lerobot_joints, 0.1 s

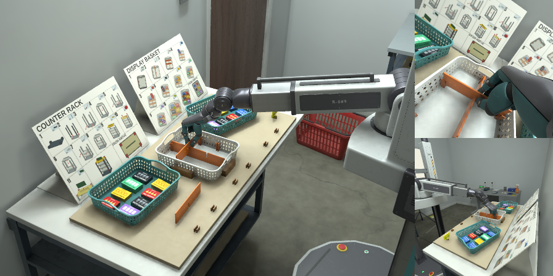R joints -30 81 115 -4 -42 23, 659 363 73, -3 17 -98, 98 21 1, 2, tips 15 37 122, 24 54 121, 6 54 123, -8 29 64, -17 31 56. Torso joints 704. Base. Camera -383 1494 1139, 53 -63 -56, -76 -65 1
{"j1.pos": -29.6, "j2.pos": 80.6, "j3.pos": 114.7, "j4.pos": -4.3, "j5.pos": -42.3, "j6.pos": 23.1, "grip.pos": 2, "thumb_x.pos": 14.8, "thumb_y.pos": 37.2, "thumb_z.pos": 122.0, "index_x.pos": 23.9, "index_y.pos": 53.8, "index_z.pos": 120.9, "middle_x.pos": 6.2, "middle_y.pos": 54.1, "middle_z.pos": 122.8, "ring_x.pos": -8.3, "ring_y.pos": 28.6, "ring_z.pos": 64.5, "little_x.pos": -17.4, "little_y.pos": 30.6, "little_z.pos": 56.2, "t1.pos": 704.2, "forward.pos": 0.0, "left.pos": 0.0, "turn_left.pos": 0.0}

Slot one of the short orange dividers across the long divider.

{"j1.pos": -29.6, "j2.pos": 80.6, "j3.pos": 115.2, "j4.pos": -4.4, "j5.pos": -42.3, "j6.pos": 23.2, "grip.pos": 7, "thumb_x.pos": 14.8, "thumb_y.pos": 34.2, "thumb_z.pos": 121.0, "index_x.pos": 23.9, "index_y.pos": 58.8, "index_z.pos": 121.9, "middle_x.pos": 6.2, "middle_y.pos": 58.1, "middle_z.pos": 122.8, "ring_x.pos": -8.0, "ring_y.pos": 29.6, "ring_z.pos": 64.0, "little_x.pos": -16.6, "little_y.pos": 30.7, "little_z.pos": 57.4, "t1.pos": 704.1, "forward.pos": 0.0, "left.pos": 0.1, "turn_left.pos": 0.0}
